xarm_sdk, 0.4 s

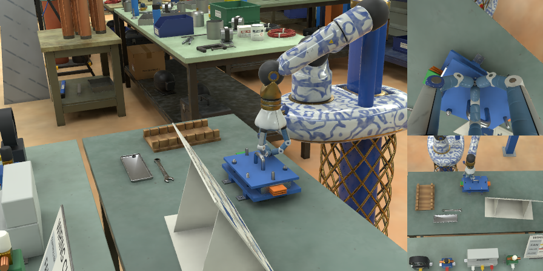R 345 249 69, 2 0 -100, -7 100 0, 7, tips 0 -12 133, 10 5 133, -10 6 133. Base. Camera 969 1516 703, -29 -88 -37, -94 33 -5
arm.set_servo_cartesian([344.9, 249.0, 68.7, 179.9, 1.2, -175.8])
arm.set_gripper_position(43)
arm.move_thumb(0.0, -11.9, 132.6)
arm.move_index(9.9, 5.3, 132.6)
arm.move_middle(-10.0, 5.8, 132.8)
base.move(0.0, 0.0, 0.0)

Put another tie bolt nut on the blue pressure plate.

arm.set_servo_cartesian([344.0, 248.8, 65.4, 179.4, 0.5, -200.2])
arm.set_gripper_position(44)
arm.move_thumb(0.0, -12.9, 132.6)
arm.move_index(10.9, 5.8, 132.6)
arm.move_middle(-11.0, 6.3, 132.8)
